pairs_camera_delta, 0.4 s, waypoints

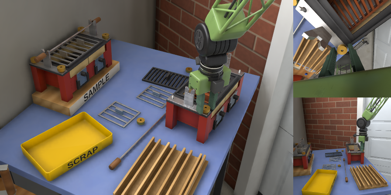R 177 38 1065, -1 80 60, 87 -29 40, 34. Base. Camera 797, 1 -80 -60

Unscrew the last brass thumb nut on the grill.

position x=+0 y=+0 z=+0 grip=-34 | base forward=+0 left=+0 turn_left=+0.0
